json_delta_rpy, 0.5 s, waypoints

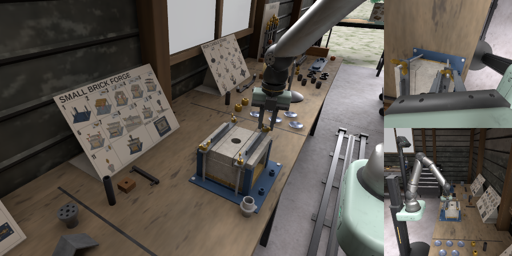R 396 -46 152, 0 1 -100, -97 -25 0, 25. Base. Camera 243 661 556, 45 -73 -52, -85 -53 0

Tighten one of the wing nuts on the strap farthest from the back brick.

{"arm": {"position": {"x": -0.2, "y": 0.0, "z": 0.0}, "rotation": {"roll": 0.0, "pitch": 0.0, "yaw": -7.5}, "grip": 0.21}, "base": {"forward": 0.0, "left": -0.2, "turn_left": 0.0}}
